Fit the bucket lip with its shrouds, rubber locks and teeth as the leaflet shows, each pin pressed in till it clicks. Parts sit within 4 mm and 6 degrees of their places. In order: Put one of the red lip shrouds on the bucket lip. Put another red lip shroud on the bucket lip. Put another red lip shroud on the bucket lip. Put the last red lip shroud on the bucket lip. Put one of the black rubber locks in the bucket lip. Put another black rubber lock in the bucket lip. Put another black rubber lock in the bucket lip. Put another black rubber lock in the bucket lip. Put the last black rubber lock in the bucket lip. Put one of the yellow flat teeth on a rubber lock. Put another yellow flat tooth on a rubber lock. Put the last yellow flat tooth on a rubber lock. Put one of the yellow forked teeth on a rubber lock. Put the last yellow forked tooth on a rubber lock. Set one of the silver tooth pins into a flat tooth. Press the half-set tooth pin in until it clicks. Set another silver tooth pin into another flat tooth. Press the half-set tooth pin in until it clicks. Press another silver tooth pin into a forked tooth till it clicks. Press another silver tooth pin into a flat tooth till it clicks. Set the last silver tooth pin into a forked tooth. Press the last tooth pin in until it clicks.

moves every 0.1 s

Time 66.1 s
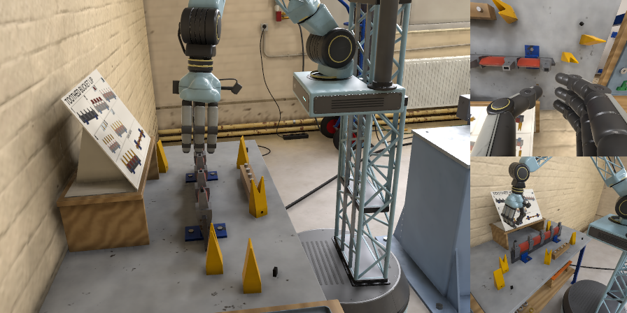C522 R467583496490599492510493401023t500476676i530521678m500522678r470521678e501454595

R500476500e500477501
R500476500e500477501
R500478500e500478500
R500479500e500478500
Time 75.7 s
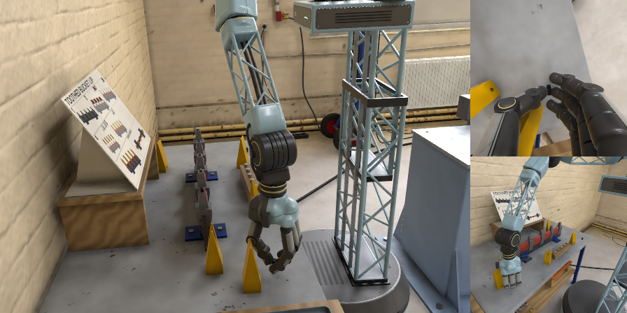C522 R510646461500600499593500464005t500486676i530509677m500514678r470506677e495488533

R485469528e480465519
R479474540e475465527
R476478547
R475481548
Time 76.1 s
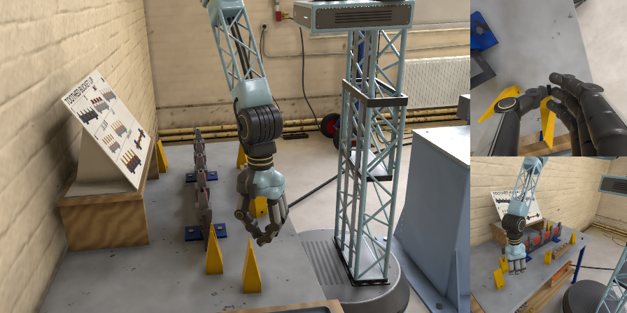C522 R502636474499600499593500464005t500486676i530509677m500514678r470506677e486473541

R475482548
R475481548
R476478547501499499500e479472536
R475474545501495499500e477473542
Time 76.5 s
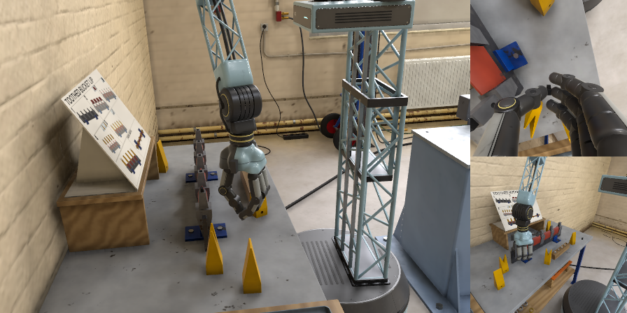C522 R492628493500600499593500464005t500486676i530509677m500514678r470506677e479460553

R475471543501489498500
R473470541501485497500
R471471539500483496500
R468472538500482496500
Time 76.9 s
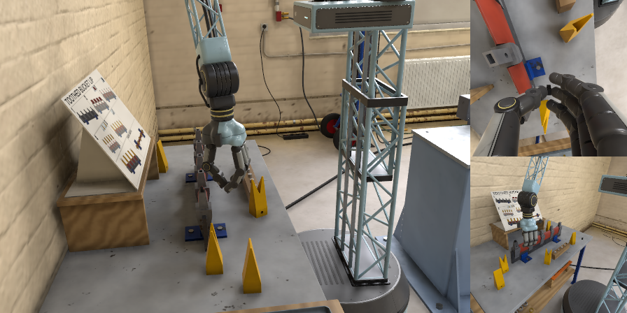C522 R482616510503600499598497481005t500486676i530509677m500514678r470506677e469451573

R465474536500481496500
R466477532500483496500
R470480528499487496500
R476485522499492497500
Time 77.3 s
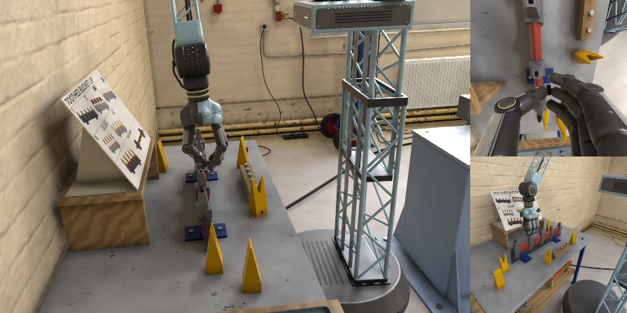C522 R469607523508600500600492504005t500486676i530509677m500514678r470506677e462448595

R482488517500496499500
R489493510
hold
R499499501500500500500
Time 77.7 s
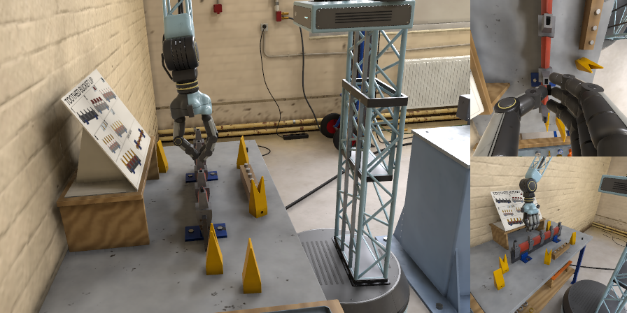C522 R463603528509600500599491508005t500486676i530509677m500514678r470506677e460446602

hold
hold
hold
R500503499e498505502
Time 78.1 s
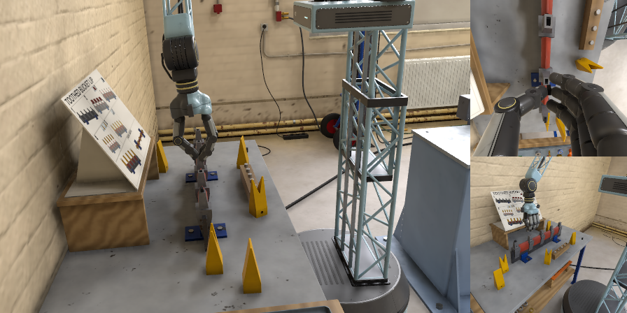C522 R463603528509600500599491508005t500486676i530509677m500514678r470506677e460446602

R500505500e498506500
R500507500e499505498
R500506500500500501500e500502496
R501506500
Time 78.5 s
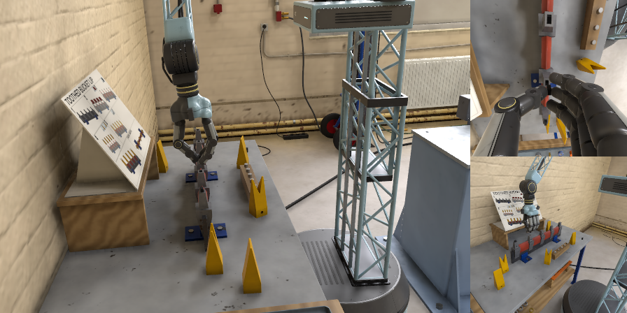C522 R463606527508600500599492508005t500486676i530509677m500514678r470506677e460448602

R500505500
R500506500500500501500
R500506500
R500506500
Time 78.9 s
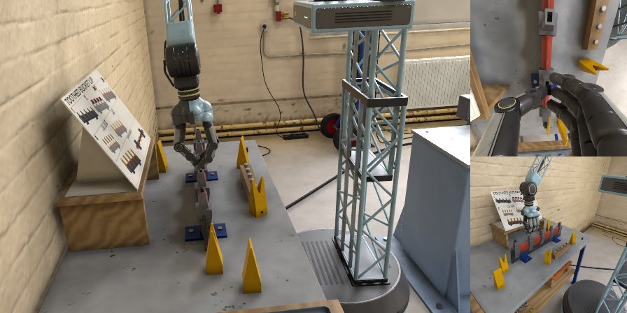C522 R463608527507600500599493508005t500486676i530509677m500514678r470506677e460450600

R500506500
R500506500
R500506500
R500505500
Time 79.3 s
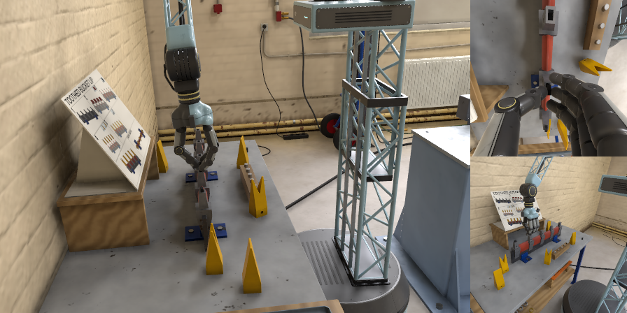C522 R463611527507600500599493508005t500486676i530509677m500514678r470506677e460451599

R500504500
R500503500
R500502500
R500502500
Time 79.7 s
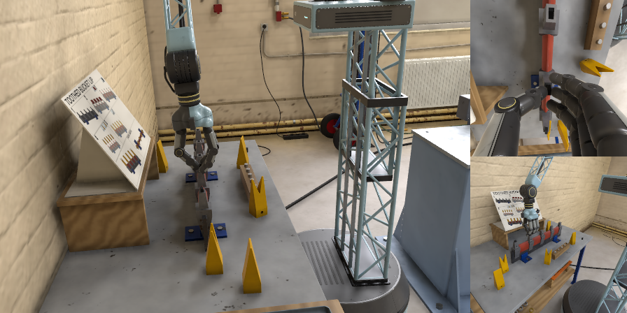C522 R463612527507600500599493508005t500486676i530509677m500514678r470506677e459452599

R500502500
R500503500
R500503500
R501504501
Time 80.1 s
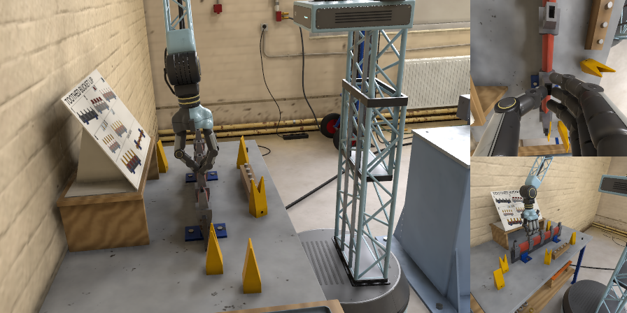C522 R463613527507600500599493508005t500486676i530509677m500514678r470506677e459453598

R501504501
R500503500
hold
hold
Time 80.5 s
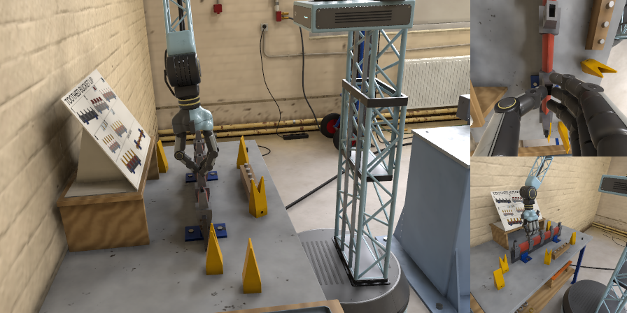C522 R463614527507600500599493508005t500486676i530509677m500514678r470506677e459454598

hold
Rt500501499m500498499
Rt500501500m500499500
Rt500499500i500501500m500501500r500501500
hold
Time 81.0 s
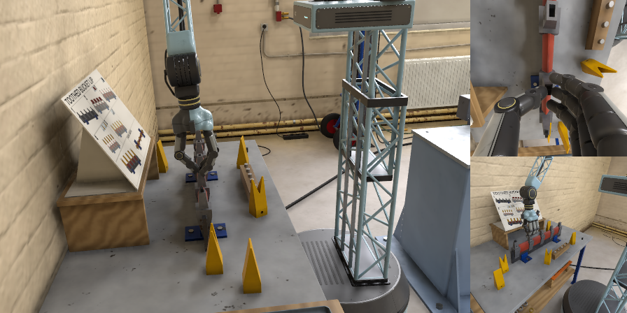C522 R463614527507600500599493508006t500486676i530509677m500515678r470507677e459454598

Rt500498500i500502500m500501500r500502500
Rt500498500i500502500m500502500r500502500
Rt500494500i500505500m500505500r500506500
Rt500490500i500509501m500508500r500512501
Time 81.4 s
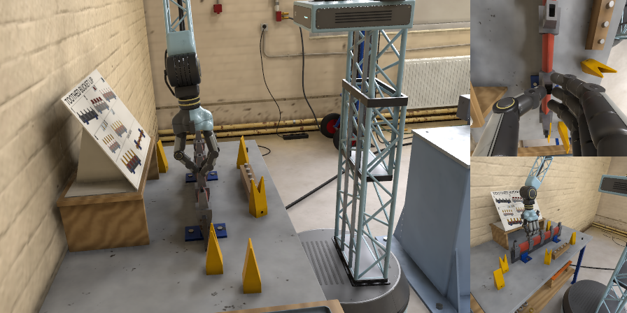C522 R463614527507600500599493508011t500483676i530512677m500517678r470509677e459454598

Ri500509501m500506500r500512501
Rt500496500m500502500
hold
hold
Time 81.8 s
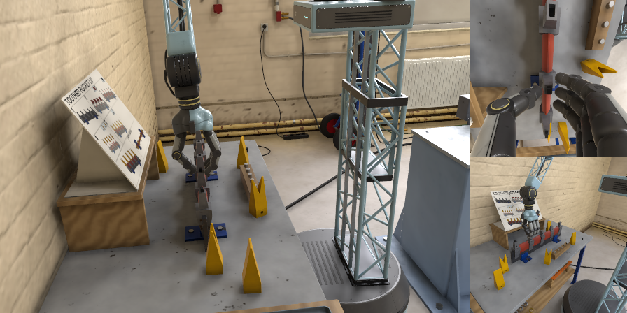C522 R463614527507600500599493508023t500476676i530521678m500522678r470521678e459454598

R501496501i500501500
R501488502500501501500
R503478505500504501500
R507470510501508500500
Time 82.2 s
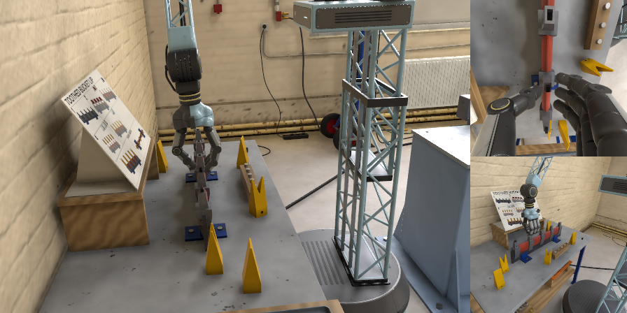C522 R463611528506600500600494507023t500476676i530521678m500522678r470521678e460449598

R514467520501513500500e509464514
R520468531501517500500
R524473541501519500500
R524479548502520500500
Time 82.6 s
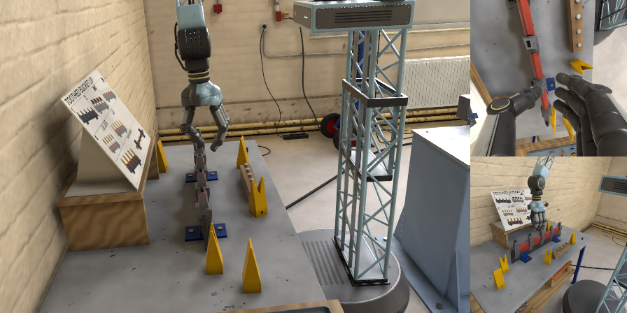C522 R470598539506600499599494485023t500476676i530521678m500522678r470521678e465433604

R518486553502520500500
R511494557502520500500e512473518
R505499560502520500500
R502502561502520500500
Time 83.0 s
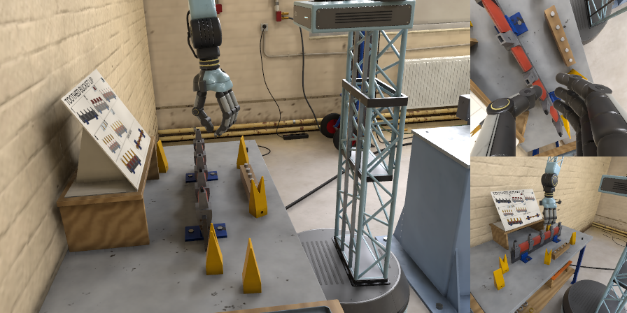C522 R476594561505600500591496458023t500476676i530522678m500522678r470521678e471420610

R500501560501520500500
R501502560501520500500e506487519
R500502561501520500500
R501502561502519500500
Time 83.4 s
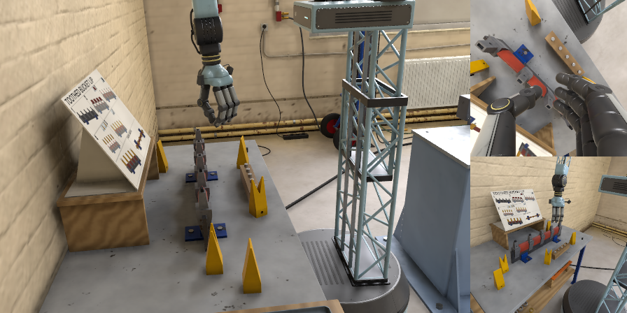C522 R475595585504600499575496434023t500476676i530522678m500522678r470521678e474414617

R501502560502519500500e504493521
R501502559502520501500e501497534
R500502560501520501500e500501551
R501502561501520501500
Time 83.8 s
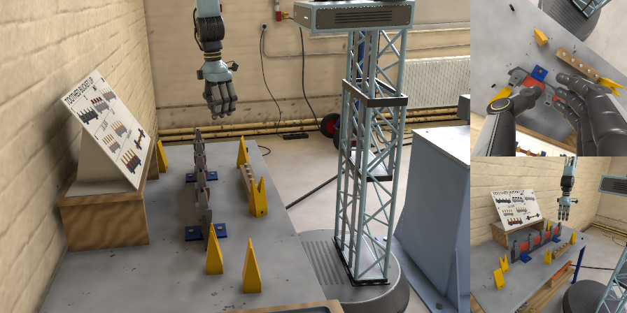C522 R475595609503600500555498416023t500476676i530522678m500522678r470521678e474413630

R501503561501520500500
R501502560501520500500
R501503559501519501500
R502505559501520501500
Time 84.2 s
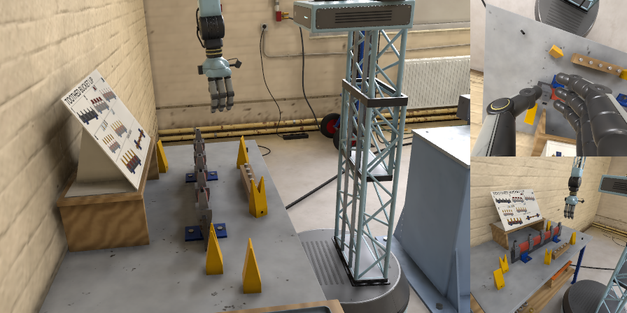C522 R475597633503600500530499405023t500476676i530522678m500522678r470521678e477414655

R505511552501519501500e512512554
R509518539501517500500
R513525527501515500500
R517531522500516501500
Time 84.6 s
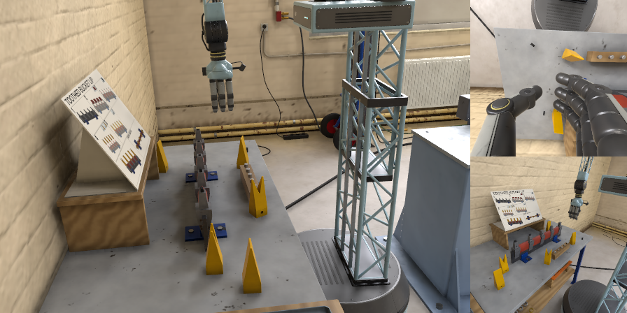C522 R478603650502600500506500400023t500476676i530522678m500522678r470521678e481421676

R520537520500516501500
R523541518500517501500
R524544517500518501500
R525546518501519501500
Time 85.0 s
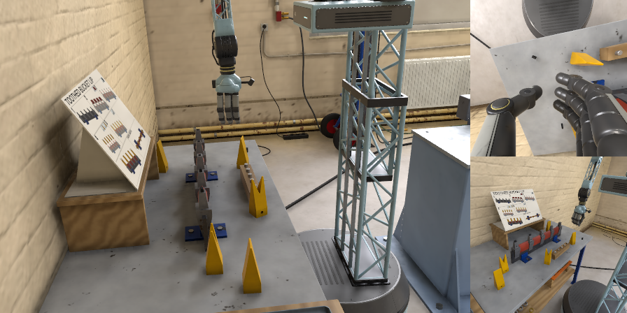C522 R486617657502600500485500401023t500476676i530522678m500522678r470521678e487444704

R526548520500519501500
R526547518500518501500
R523542516500516502500
R519534513501514501500
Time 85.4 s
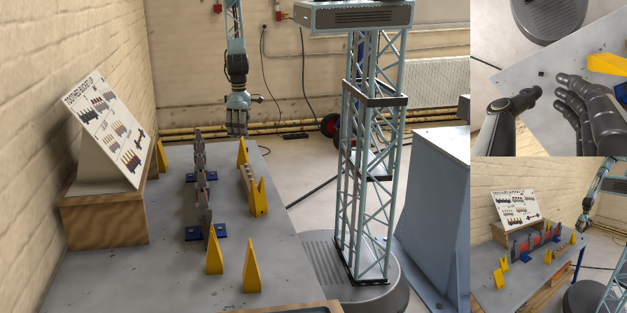C522 R497638666501600500458500409023t500476676i530522678m500522678r470521678e500469724

R514526511501510501500
R510517507500507501500
R505509503e509510507
R502502501500501500500e499502499
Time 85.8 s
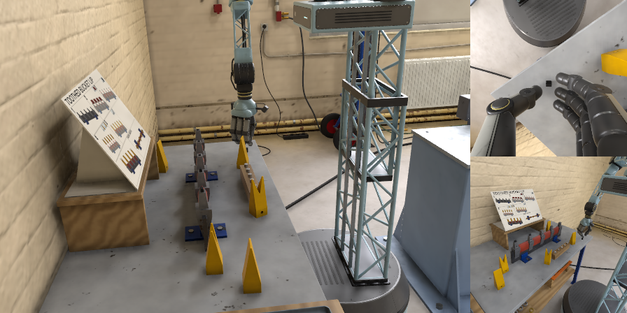C522 R501645669500600500448500414023t500476676i530522678m500522678r470521678e508479731

hold
hold
R500505501
R499511501
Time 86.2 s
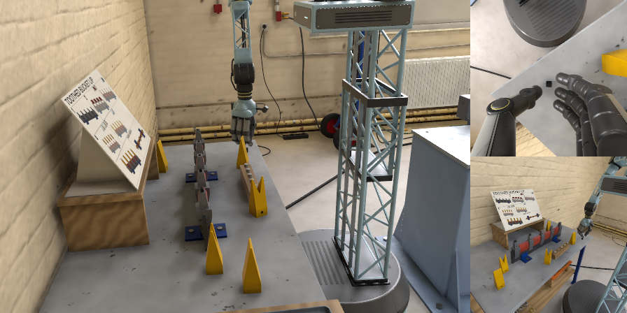C522 R501646669500600500449500414023t500476676i530522678m500522678r470521678e507479730

R499516500500499500500
R499517499
R500516500
R500513499
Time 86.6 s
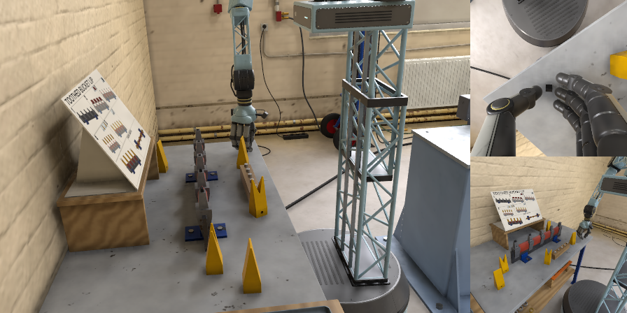C522 R501653669500600500449500414023t500476676i530522678m500522678r470521678e506486730

R500507500
hold
hold
hold
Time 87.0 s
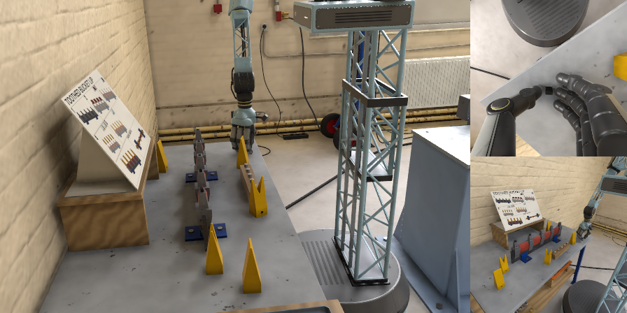C522 R501654669500600500449500414023t500476676i530522678m500522678r470521678e506487730

Rt500503500i500497500m500496500r500496500
Rt500505500i500495500m500494500r500495500
Rm500494500r500495500
Rt500505500i500495500m500494500r500495500
Rt500505500i500495500m500494500r500495500
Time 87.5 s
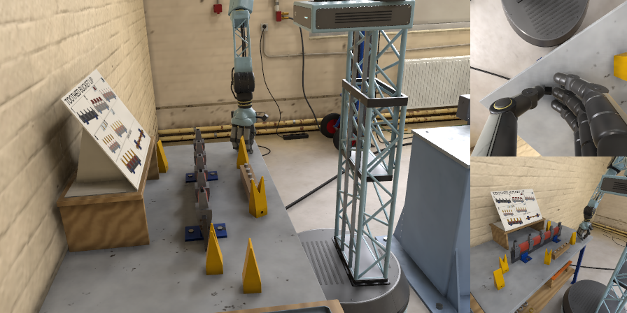C522 R501654669500600500449500414012t500480676i530517678m500516679r470516678e506487730

Rt500499500i500495500m500499499r500495500
Rt500499500i500495500r500495500
Ri500495500r500494500
Ri500495500
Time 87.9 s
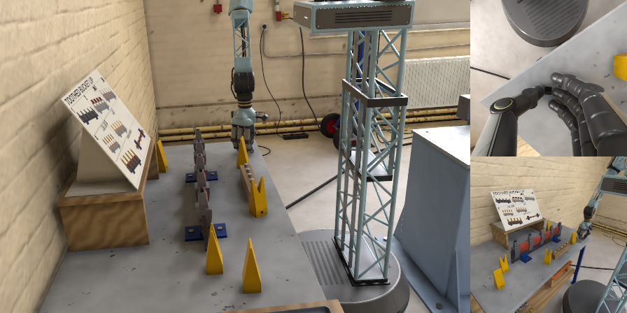C522 R501654669500600500449500414013t500480676i530511678m500516678r470510678e506487730

Rt500503499i500500499m500498499r500500499
Rt500505498i500500499m500497499r500500499
hold
hold
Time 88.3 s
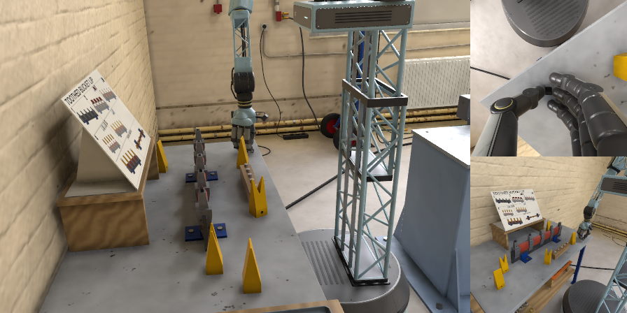C522 R501654669500600500449500414011t500482675i530509677m500516678r470508677e506487730

Rm500496499
R500495500
R500488500
R500478501500499500500
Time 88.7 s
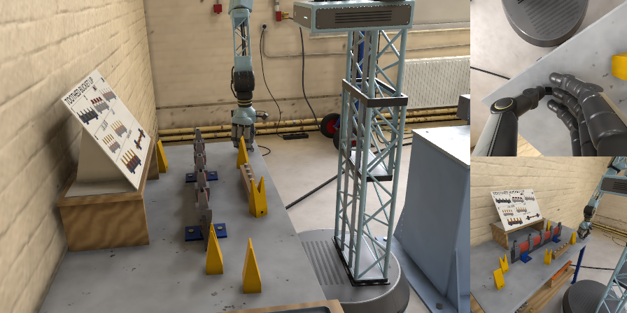C522 R501652669500600500449500414011t500482675i530509677m500516678r470508677e507486730

R500470502500497500500
R497462500500494500500
R491455497500490500500
R482456489500487500500
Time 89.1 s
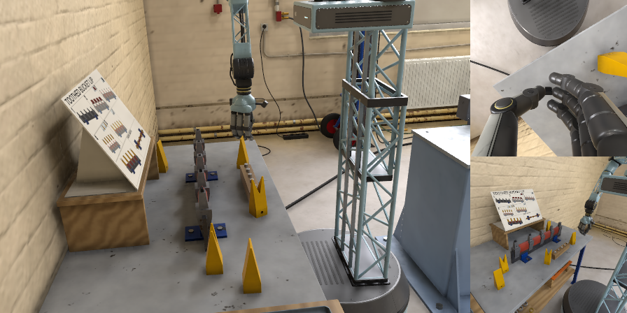C522 R499638669499600500456500410011t500482675i530509677m500516678r470508677e504470728

R472462478499487499500
R465470470499487499500
R461474466499488499500
R461476465500488500500
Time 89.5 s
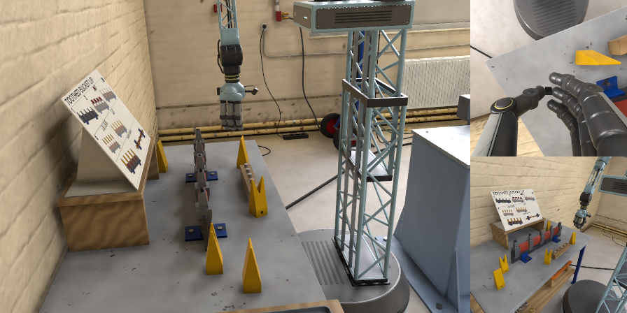C522 R487625658500600499473499404011t500482675i530509677m500516678r470508677e490452710

R461476465500488500500e462463438
R461476466499488500500e466462434
R461476466499488500500e472463434
R462476466499488500500e479466438
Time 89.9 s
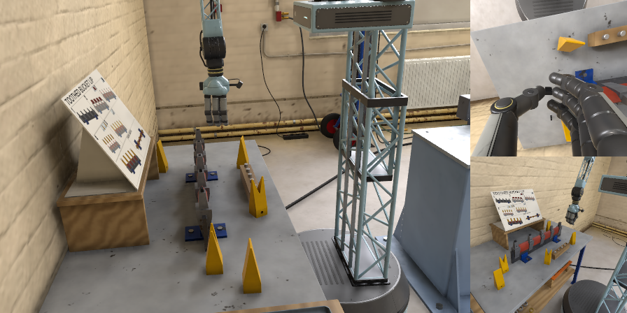C522 R472615644500600499489499401011t500482675i530509677m500516678r470508677e477438685

R463476466499488500500e484468437
R466478467500489500500e488472442
R471481470500491500500e493480456
R480486474500493500500
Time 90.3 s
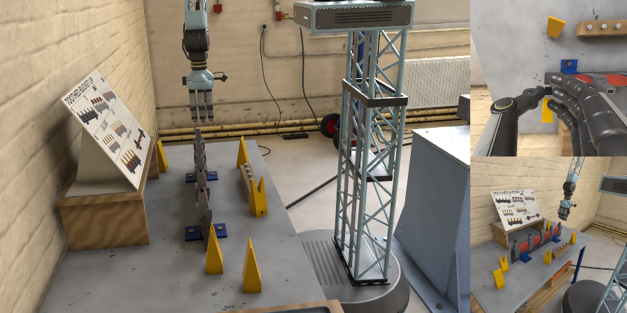C522 R458606631500600498505498400011t500482675i530509677m500516678r470508677e472427663

R487489481499496500500
R493493487
R496497494500499500500
hold
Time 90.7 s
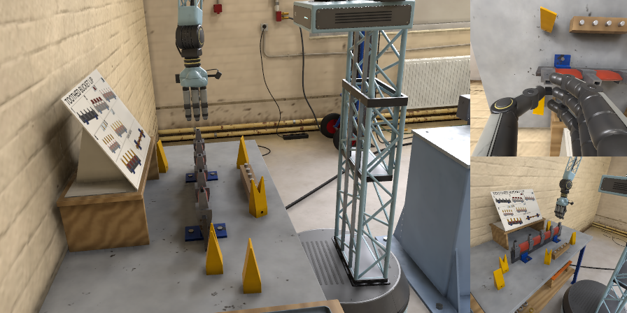C522 R454603625501600498509498400011t500482675i530509677m500516678r470508677e472425660

R500500500
hold
hold
hold
R500501500
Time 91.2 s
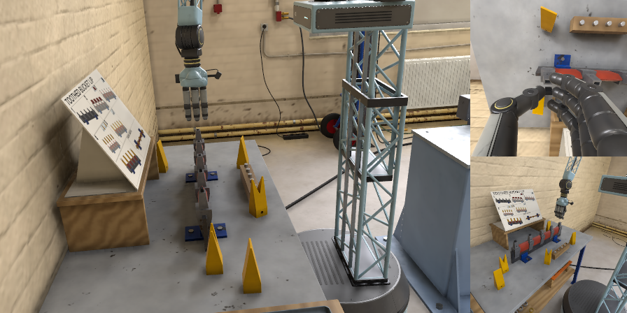C522 R454603625501600498509498400011t500482675i530509677m500516678r470508677e472425660

R501504500
R501506500499500500500
R501506500t500502500m500495498
R500506501
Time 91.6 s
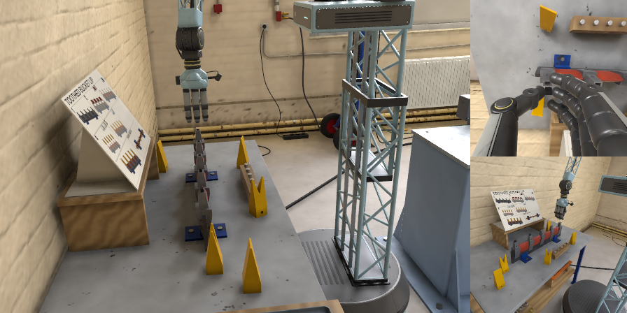C522 R455605625501600497509497400011t500482675i530509677m500516678r470508677e471427660

R501506501
R501506500499500500500
R501506500
R500506500
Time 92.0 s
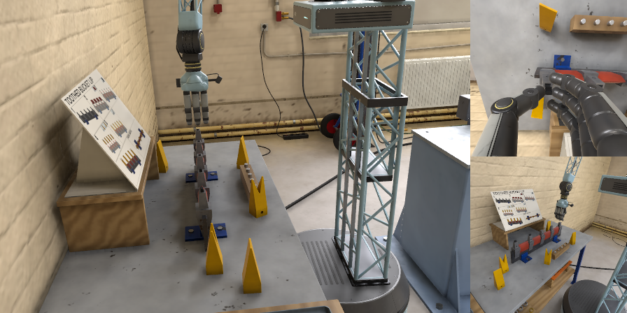C522 R455608625501600496509496400011t500482676i530509677m500515678r470508677e470429660

R500506500
R500506499
R500506500
R500506500
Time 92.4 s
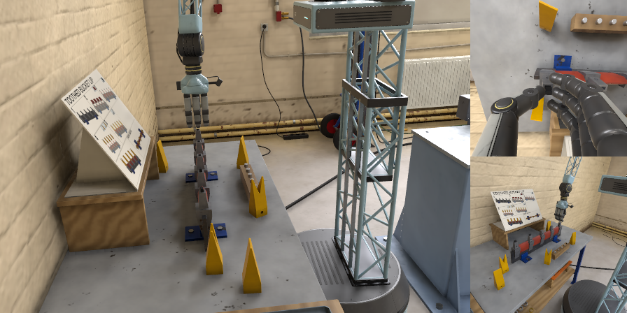C522 R455610625501600496509496400011t500482676i530509677m500515678r470508677e469431659

R500505500
R500504500
hold
R500502501
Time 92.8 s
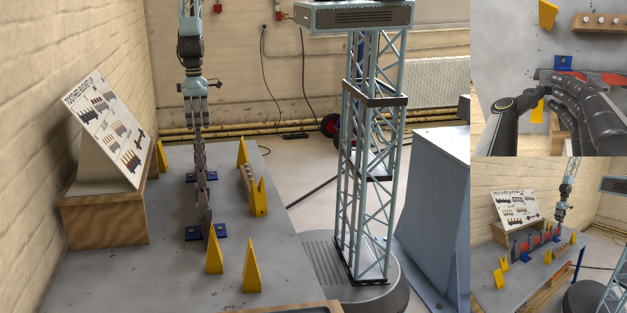C522 R455612625501600496509496400011t500482676i530509677m500515678r470508677e468432659

hold
R500503500
R500503500
R500505500
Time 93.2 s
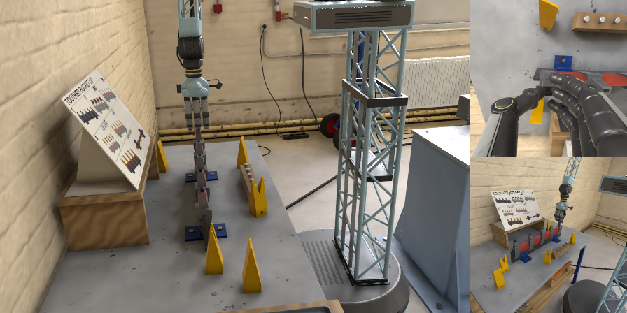C522 R455613625501600496509496400010t500482676i530509677m500515678r470508677e467433659

R500505500
R500504500
R501502500
R500500500
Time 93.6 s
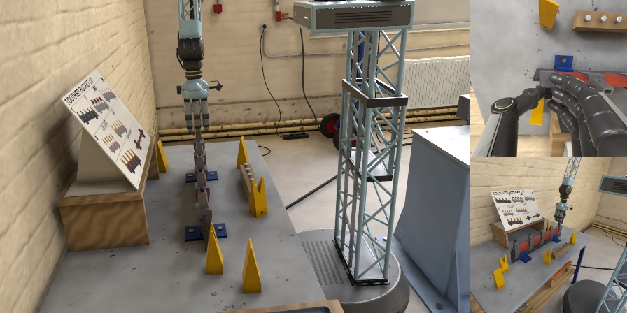C522 R455614625500600496509496400010t500482676i530509677m500515678r470508677e467434659

hold
R500500500
hold
hold
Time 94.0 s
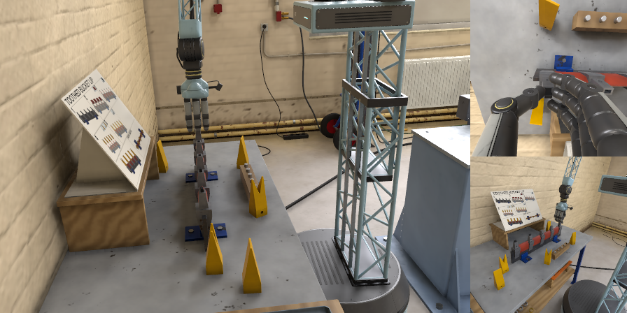C522 R455614625501600496509496400010t500482676i530509677m500515678r470508677e467434659

hold
R501495500
R501489500
R500481500
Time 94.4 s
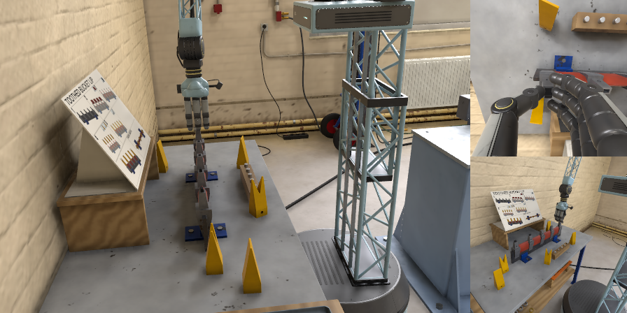C522 R455612625501600496509496401010t500481676i530509677m500515678r470508677e468432658

R499478500
R500480501
R501485500
R501491500
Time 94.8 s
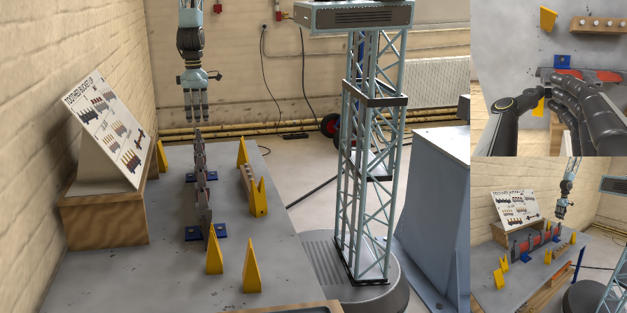C522 R455604625500600496509496400010t500481676i530509677m500515678r470508677e472425660

hold
R500500500
hold
hold
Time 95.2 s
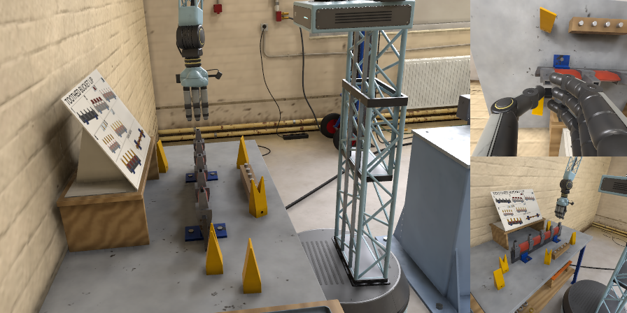C522 R455603625501600496509496400010t500481676i530509677m500515678r470508677e472425660

R499501501500500501500e500501502
R499504501500500503500e499502500
R500506501499500504500e497502496
R502506500499500503500e497503497
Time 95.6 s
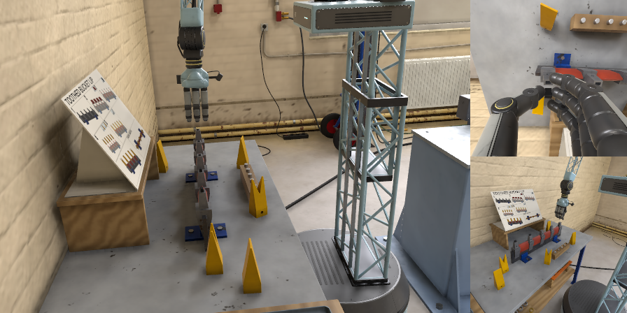C522 R455605625497600496509496401010t500481676i530509677m500515678r470508677e472426660

R503505499499500503500e499507509
R503506500500500503500e501512520
R501506500499500504500e502514526
R500506500499500505500e503516528
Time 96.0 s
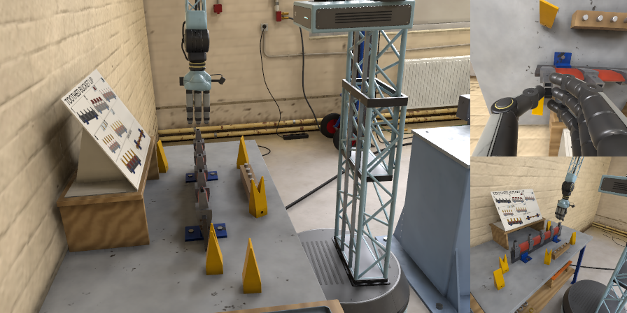C522 R455607625493600495509496401010t500481676i530509677m500515678r470508677e471429665

R500506499499500505500e504517529
R501506500500500504500e505518530
R501506501500500504500e505518528
R501506500499500504500
